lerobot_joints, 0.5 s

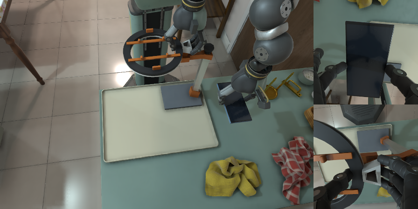R joints 138 18 -107 119 -66 40 111, 393 -36 331, -2 -1 -100, 16 99 -1, 41, tips 0 -30 144, 23 28 146, 0 29 146, -23 27 146. L joints 126 8 -129 84 -63 38 -116, 585 84 254, -1 3 -100, -14 -99 -3, 65, tips 0 43 145, 23 -78 145, 0 -40 147, -23 -77 145. Torso joints 735. Base. Camera 827 -273 806, -46 17 -87, 28 96 4
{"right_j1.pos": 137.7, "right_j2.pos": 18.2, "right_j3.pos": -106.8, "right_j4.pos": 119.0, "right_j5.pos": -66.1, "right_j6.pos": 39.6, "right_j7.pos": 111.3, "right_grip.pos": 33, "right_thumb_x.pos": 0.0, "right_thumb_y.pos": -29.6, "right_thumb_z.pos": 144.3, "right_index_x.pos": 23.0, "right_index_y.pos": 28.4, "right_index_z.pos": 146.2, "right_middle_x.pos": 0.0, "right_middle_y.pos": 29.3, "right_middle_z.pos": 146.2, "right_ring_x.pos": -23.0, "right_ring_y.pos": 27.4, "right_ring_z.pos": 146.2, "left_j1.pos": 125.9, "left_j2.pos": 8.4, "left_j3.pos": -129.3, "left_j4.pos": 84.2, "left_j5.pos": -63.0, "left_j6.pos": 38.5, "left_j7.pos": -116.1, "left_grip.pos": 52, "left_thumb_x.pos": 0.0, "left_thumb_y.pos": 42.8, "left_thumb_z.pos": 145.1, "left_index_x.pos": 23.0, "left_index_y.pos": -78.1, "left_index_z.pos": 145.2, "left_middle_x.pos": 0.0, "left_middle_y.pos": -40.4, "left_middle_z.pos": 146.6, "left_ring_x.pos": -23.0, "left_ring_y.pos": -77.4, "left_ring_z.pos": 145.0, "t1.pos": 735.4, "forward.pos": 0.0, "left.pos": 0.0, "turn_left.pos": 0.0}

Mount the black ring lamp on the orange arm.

{"right_j1.pos": 136.2, "right_j2.pos": 17.5, "right_j3.pos": -107.5, "right_j4.pos": 119.5, "right_j5.pos": -65.7, "right_j6.pos": 37.9, "right_j7.pos": 111.7, "right_grip.pos": 21, "right_thumb_x.pos": 0.0, "right_thumb_y.pos": 3.2, "right_thumb_z.pos": 130.5, "right_index_x.pos": 23.0, "right_index_y.pos": 9.8, "right_index_z.pos": 141.3, "right_middle_x.pos": 0.0, "right_middle_y.pos": 9.5, "right_middle_z.pos": 141.3, "right_ring_x.pos": -23.0, "right_ring_y.pos": 10.3, "right_ring_z.pos": 142.1, "left_j1.pos": 125.9, "left_j2.pos": 8.3, "left_j3.pos": -129.4, "left_j4.pos": 83.8, "left_j5.pos": -63.0, "left_j6.pos": 38.8, "left_j7.pos": -116.4, "left_grip.pos": 40, "left_thumb_x.pos": 0.0, "left_thumb_y.pos": 28.2, "left_thumb_z.pos": 143.2, "left_index_x.pos": 23.0, "left_index_y.pos": -77.7, "left_index_z.pos": 145.3, "left_middle_x.pos": 0.0, "left_middle_y.pos": -18.3, "left_middle_z.pos": 142.6, "left_ring_x.pos": -23.0, "left_ring_y.pos": -78.1, "left_ring_z.pos": 145.1, "t1.pos": 734.8, "forward.pos": -0.1, "left.pos": 0.0, "turn_left.pos": 0.0}
